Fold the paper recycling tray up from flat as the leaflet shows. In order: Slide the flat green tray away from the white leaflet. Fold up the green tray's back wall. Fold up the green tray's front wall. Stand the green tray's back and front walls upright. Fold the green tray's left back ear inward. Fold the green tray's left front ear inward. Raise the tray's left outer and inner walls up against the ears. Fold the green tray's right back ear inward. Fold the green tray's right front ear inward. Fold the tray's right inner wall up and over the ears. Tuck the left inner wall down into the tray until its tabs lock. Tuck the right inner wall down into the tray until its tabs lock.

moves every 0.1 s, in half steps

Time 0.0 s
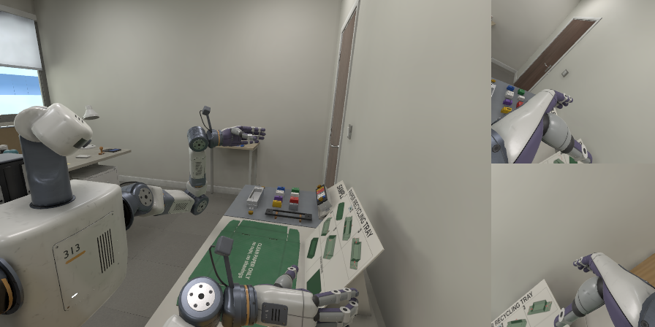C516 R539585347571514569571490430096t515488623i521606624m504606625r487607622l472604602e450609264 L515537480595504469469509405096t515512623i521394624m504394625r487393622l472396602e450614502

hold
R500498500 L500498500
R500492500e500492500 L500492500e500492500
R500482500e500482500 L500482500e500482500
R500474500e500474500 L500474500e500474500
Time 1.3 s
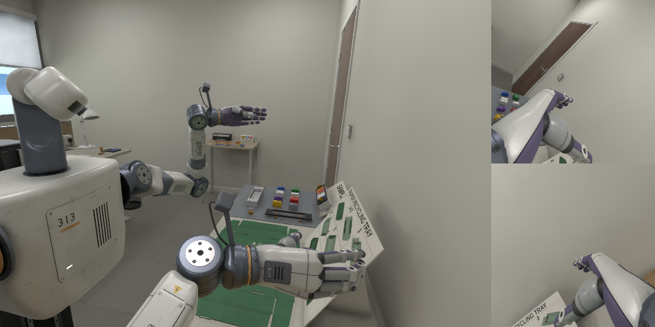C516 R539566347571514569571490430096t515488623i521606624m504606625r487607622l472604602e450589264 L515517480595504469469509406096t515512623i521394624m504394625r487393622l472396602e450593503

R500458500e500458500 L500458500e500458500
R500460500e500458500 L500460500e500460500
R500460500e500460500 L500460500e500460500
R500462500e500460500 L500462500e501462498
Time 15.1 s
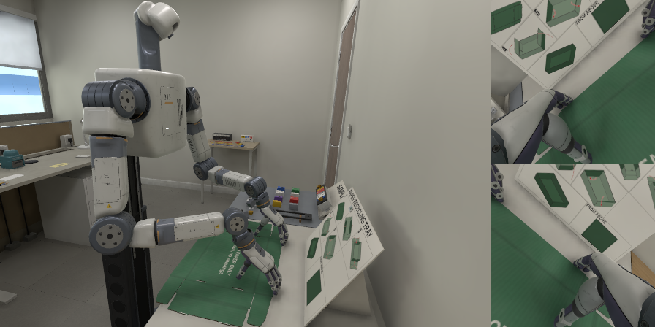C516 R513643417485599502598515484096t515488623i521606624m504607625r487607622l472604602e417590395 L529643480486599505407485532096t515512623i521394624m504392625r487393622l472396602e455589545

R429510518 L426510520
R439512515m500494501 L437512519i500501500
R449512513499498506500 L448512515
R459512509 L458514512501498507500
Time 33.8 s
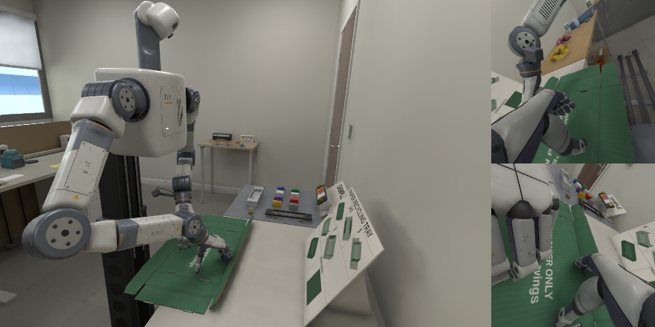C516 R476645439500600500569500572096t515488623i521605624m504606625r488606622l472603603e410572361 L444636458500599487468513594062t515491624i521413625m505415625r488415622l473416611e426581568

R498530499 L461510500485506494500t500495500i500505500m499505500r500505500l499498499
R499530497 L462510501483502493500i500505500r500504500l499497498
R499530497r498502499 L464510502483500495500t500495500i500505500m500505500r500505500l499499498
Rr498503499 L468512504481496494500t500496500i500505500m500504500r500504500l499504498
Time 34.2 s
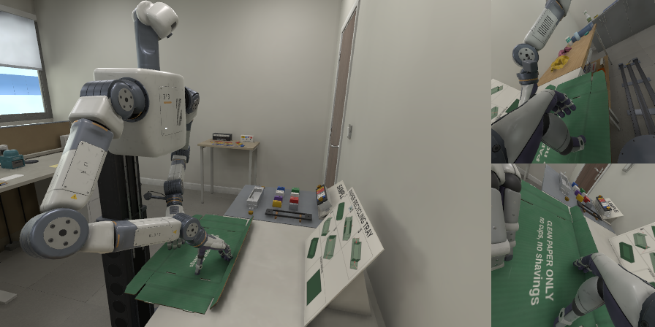C516 R476646440503600502569497572096t515486622i521605624m504604624r489605622l472603603e409572361 L435638458504597475471525593051t515486624i521419625m504421625r488420622l473417611e418577572

Rt500502501m500503502r498504499 L470516504480494491500i500502500m500501500r500505500l499497499
Rt500503501m500504502 L469520506480492491500t501486498i500507499m500504499l500497499
Rm500505502r497505499 L473522506480492491500t500500501i500501500m500501500l500504499
R498528495t501504501r497506499 L481526503481490489500t501488498i500508499m500505499
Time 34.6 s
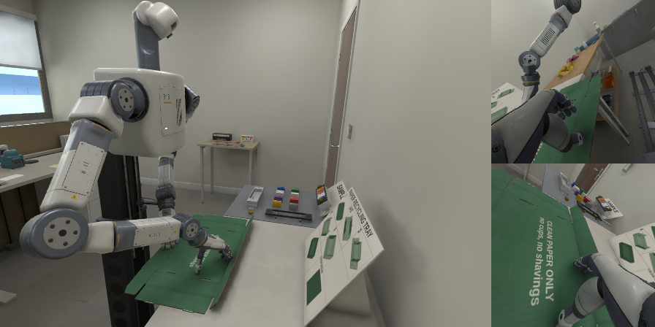C516 R476646440503600502569497572096t514486622i521605624m503604624r488605622l472603603e409572361 L429642458512592462469540586037t516477624i521425625m504425625r488425622l473418609e400571569

Rm501505502 L491530501481490489500t499504501i500501501m500501501l500505500
Rt501504502m501505502 L504532500486492492500
Rm501505502r497505498 L525532498t500510501i500498500
Rt501504502m501506502r497505498 L543526492t501511502
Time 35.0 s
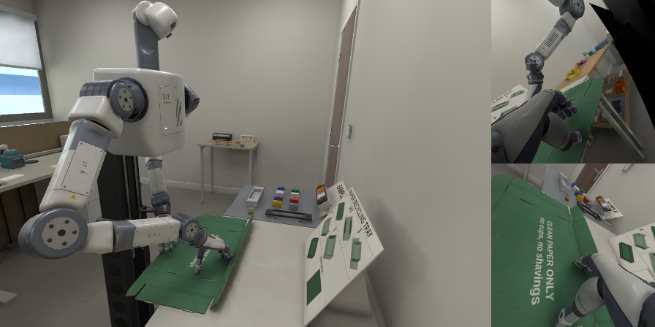C516 R476645439503600502569496572096t515487623i521605624m503605625r488607622l472603603e409572361 L428646458519587454467550580033t516474623i521426626m504426626r488425622l473423609e388568560

L557518490t499512502
Rm502506501 L552504490t496511501
Rt502503501r498502500 L539492495t492508501
Rr500499500 L526482496503500499500t489504500
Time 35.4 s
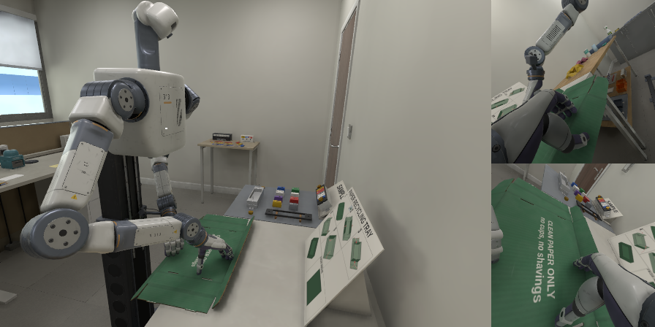C516 R477645439503600501569497572096t514490624i521605624m503608626r486610620l472603603e409572361 L435647457518587454467549580045t523486625i521426625m504425626r488425622l473423609e394572561

Rt503501500m502503500r500498501 L519474497504502500500t488501500
Rt503500500m502502500r500497501 L519468495506502501500t486498499
Rr501498501 L524466495508502501500t487496499
Rm502501501r501498501 L527466492509502504500t491495499
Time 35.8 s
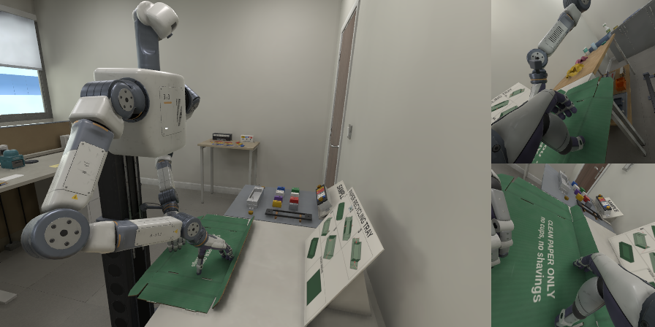C516 R477645439503600501569497572096t514489623i521605624m504608625r487608621l472603603e409572361 L437641456517589458467545583045t510486624i521426625m504425626r488425622l473423609e399572566

Rt503500501m502501501 L528464490509502504500t502496500
Rt503500500 L533466490509502504500t506497500e574522521
Rm502500501 L537472490511502505500t506498500
Rt503499500 L542482490511502505500
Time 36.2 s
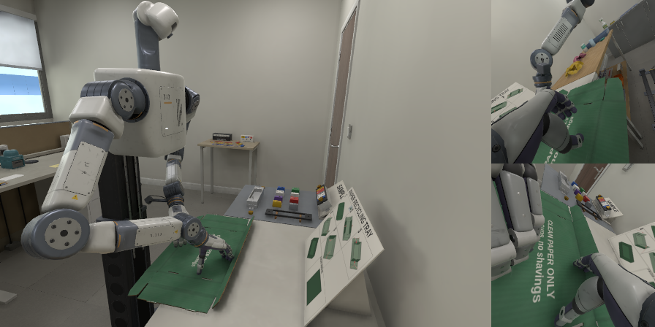C516 R477645439503600501569497572096t515489623i521605624m504608625r488607622l472603603e409572361 L442635455515592463467540586041t513482624i521426625m504426626r488425622l473423609e414577570

L542488488511502505500t502499500
Rm502500501r500500499 L542496490509502504500
Rt503499500 L543502490509502504500
L542508490509502504500
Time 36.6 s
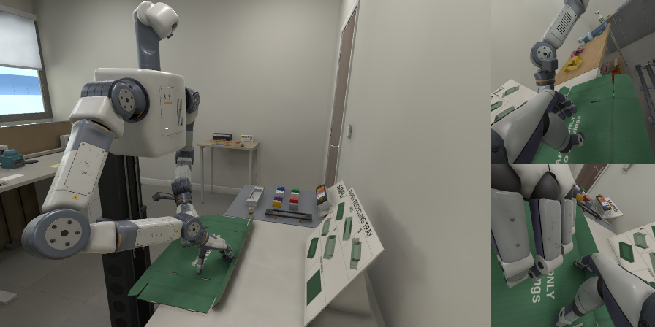C516 R477645439503600501569497572096t515489623i521605624m504608625r488606621l472603603e409573362 L451633453511595471467531589040t515481624i521426625m504426626r488425622l473423609e427581569

Rt503499500m502499502 L537512490507500503500
Rt503499500 L527514492506500502500
Rt502499500 L517512496504500502500
Rm501499502 L509506499
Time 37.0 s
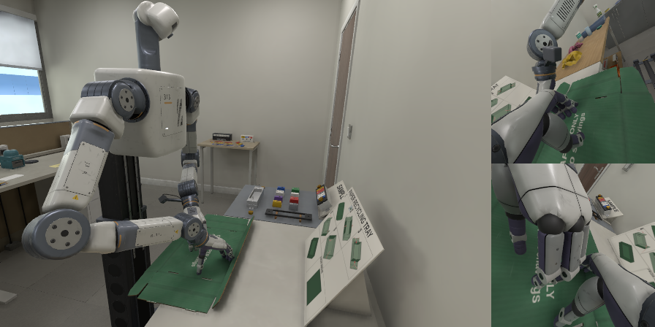C516 R477645439503600501569497572096t515488623i521605624m504608625r488606621l472603603e409573362 L457636451510596475466527590040t515481624i521426625m504426626r488425622l473423609e433583566

Rt502498500m501498502 L505502504502500501500
L504500506
L504500506
L504502506
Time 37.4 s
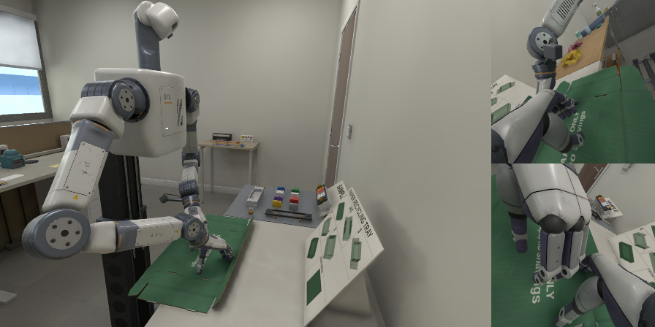C516 R477645440503600501569497572096t515488623i521605624m504607625r488606621l472603603e409573362 L457636452509597476466526591040t515481624i521426625m504426626r488425622l473423609e434583567

L504502506
Rm501498503 L503500508
L503500508
L504500506
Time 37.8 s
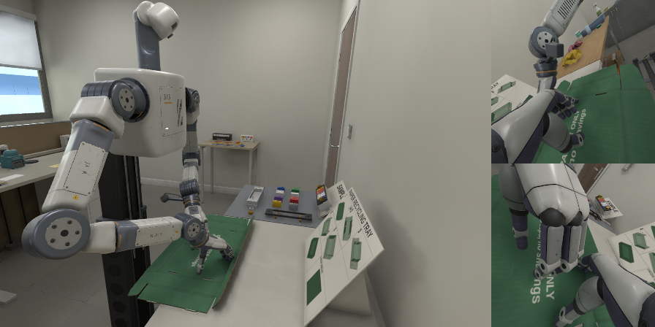C516 R477645440503600501569497572096t515488623i521605624m504607625r488606621l472604603e409572361 L457636454509597476466526591040t515481624i521426625m504426626r488425622l473423609e434582568

L504502506
L504502506
L503502508
L504500506
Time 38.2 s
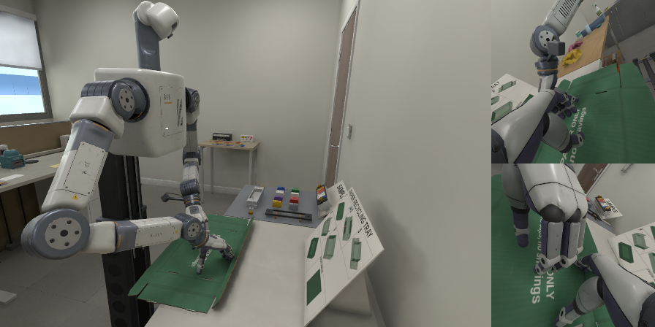C516 R477645440503600502569496572096t515488623i521605624m504607626r488606621l472604603e409572361 L458636455509597476466526591040t515481624i521426625m504426626r488425622l473423609e434581570

Rt503498499m501498501 L504500506
L504500506
L503500508
Rt504497499 L503500508
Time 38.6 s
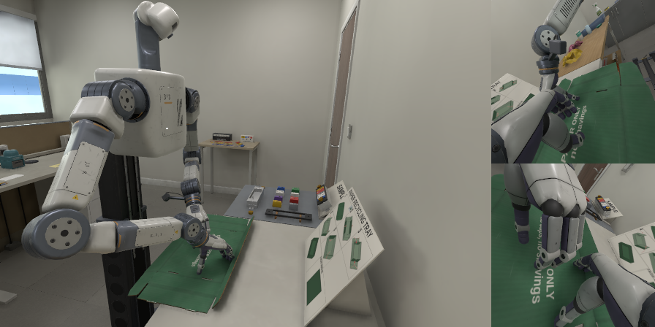C516 R477645440503600502569497572096t515488623i521605624m504607625r488606621l472604603e409572361 L458636457509597476466526591040t515481624i521426625m504426626r488425622l473423609e435580571

Rt504496499 L504500506
Rt504494498 L504502506
Rt503494497 L504502506
Rm501497502 L502502505
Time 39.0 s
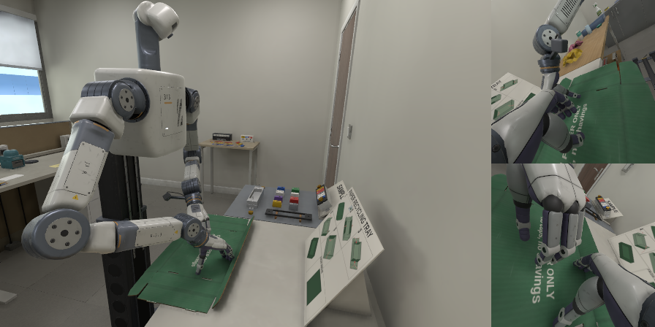C516 R477646440503600502569496572096t517483621i521605624m504607625r488606621l472604603e409572361 L458636458509597476466526591040t515481624i521426625m504426626r488425622l473423609e435580572

Rt502498499
Rt500500499
Rt500501500m502496503
Rt501502500 L503500499
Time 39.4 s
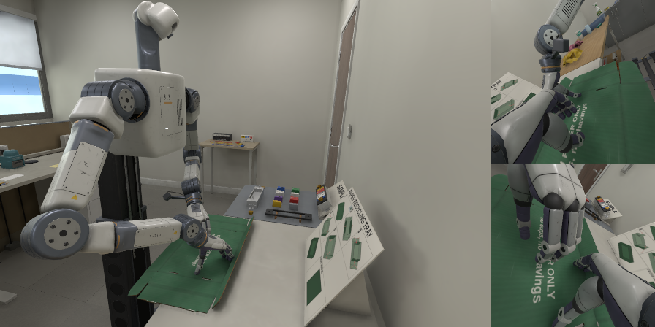C516 R477646440504600502569496572096t518482619i521605624m504608624r488606621l472604603e409572361 L458636459509597476466526591040t515481624i521426625m504426626r488425622l473423609e435579573

Rt501501500
Rt500501500m502495503
L504500500
hold
Rt499500500m502494503 L504502500
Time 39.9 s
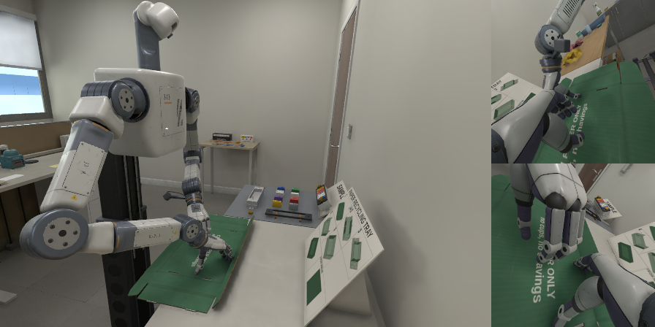C516 R477646439504600503569495572096t518483619i521605624m504608625r488606621l472604603e409572361 L459636459509597476466526591040t515481624i521426625m504426626r488425622l473423609e435580572

hold
hold
R491520496t499500501 L488490502496500498500
R493514495t498500501m502493504 L473482506492500499500
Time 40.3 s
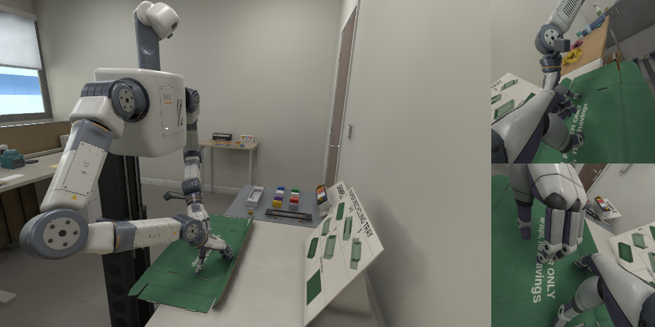C516 R477646439504600502569496572096t517483620i521605624m504608625r488606621l472604603e408572361 L458635459510596475467527590040t515481624i521426625m504425626r488425622l473423609e434579573

R502514490t498500500 L462482508492500499500
R513516484493500510500m502492503 L457488508493500497500
R521518476494502508500t499502502m500492502 L454494506491500496500
R531518470492504508500t499503503m499493501 L454502506491500496500
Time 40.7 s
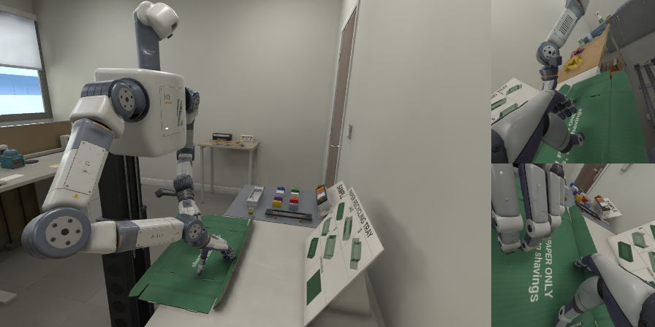C516 R479645438503600503569496572096t516483620i521605624m507607627r489606621l472604603e411571360 L450632460511595470467532589040t515481624i521426625m504426626r488425622l473423609e424576576

R531518470t500504502r497501501 L456506505493500497500
R525516472m498492501r497501501 L459508504493500497500
R513504480t500504501m497492501 L459510504492500499500
R499492493494504508500m497491501r496501500 L461514505490500498500
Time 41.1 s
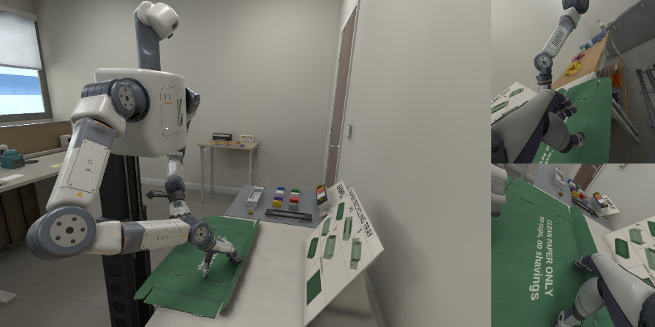C516 R484645434502600501569498572096t516487622i521605624m506607626r489607622l472604603e414570359 L440633461514592464468539586040t515481624i521426625m504425626r488425622l473423609e411572576

R476490526m497492501 L463516504491498496500
R458494556t499500500r499501500 L465518507493498497500
R466510549497502501500t500499500m500504499r501500500 L465518505493500497500
R487524520m501506499 L472520505491500496500
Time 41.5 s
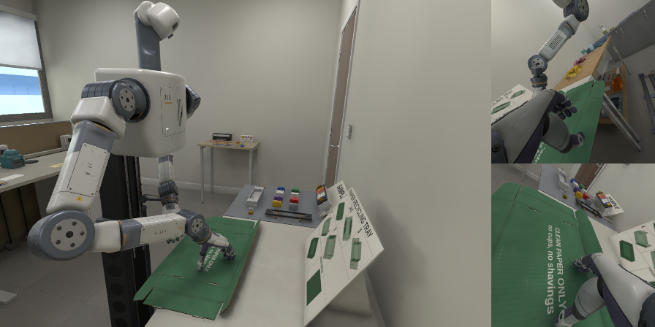C516 R478644441500600500571501571096t515488623i521605624m503600627r486608622l472604603e410574363 L433637462516589458468545584040t515481624i521426625m504426626r488425622l473423609e397567572

R499530502m501506499 L479526504491500496500
R499532497m501509500 L487528501493500497500
R497532497m501511500 L496520500
Rm501512500
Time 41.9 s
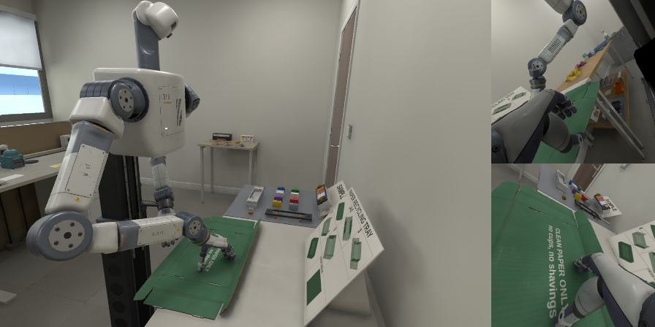C516 R478645442503600501571497570096t515487623i521605624m504598624r487607622l472604603e409575364 L429641462518587453470550581040t515481624i521426625m504426626r488425622l473423609e390565567

Rm501513501 L506500502499500502500
Rm501514501
Rm501516501 L504500500
Rt500502501m501518501
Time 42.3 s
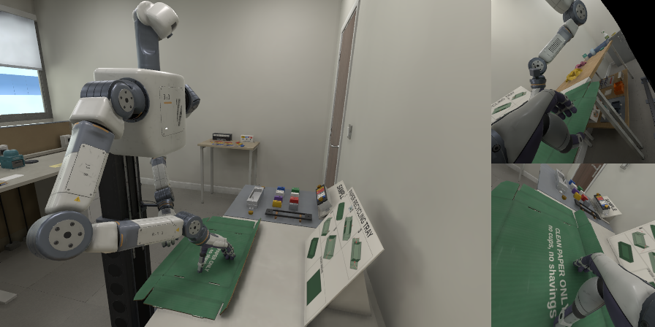C516 R478645442503600501571497570096t515487623i521605624m504598624r487607622l472604603e409575364 L429641462518587453470550581040t515481624i521426625m504426626r488425622l473423609e391565567

Rm501519500
Rm501522499
Rt499501500m501522498 L504504500
Rt500501500 L503522499
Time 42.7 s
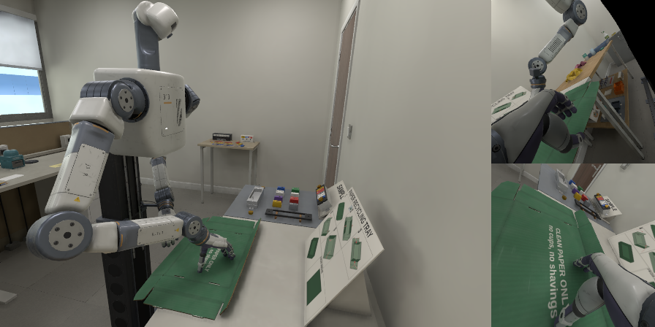C516 R478646442502600501571498570096t514486622i521605624m504617624r487607622l472604603e409575364 L429642462518587453469550581040t515481624i521426625m504426626r488425622l473423609e391566567

Rt501503501 L503544499
R495524491498500506500i500501500m500497501 L509552495
Rt501505502m500494502 L522546494
Rt502505502m500491503 L541526491
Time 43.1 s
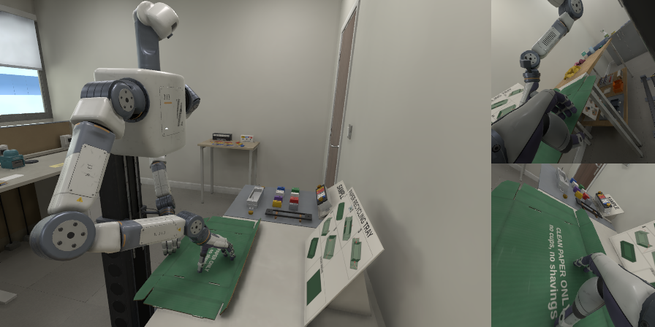C516 R478646442501600500571499570096t514486622i521606624m505622623r487607622l472604603e410575365 L431651462518586453469550581040t515481624i521426625m504426626r488425622l473423609e392570562

Rm500488503 L548506490
Rt502506502m500486504 L544490493
Rm500484504 L535482495r498496502
Rt503506502m500483504 L524476495t497498500r498496502
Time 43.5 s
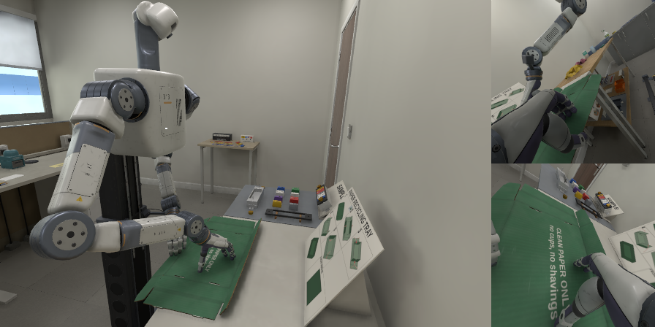C516 R478646442501600501571499570096t514486622i521605624m504619623r487607622l472604603e410575365 L436649460518586453470550581044t521485625i521426625m504425626r488426621l473423609e398572564

Rm500481504 L512472497502500501500t493495500
Rt503507502m500479503 L506470496504500502500t491494499r499500500
R492526492t503508502m500478503 L508468497506502501500t490492499r500501500
Rm500477503 L516464494508502501500t488490498
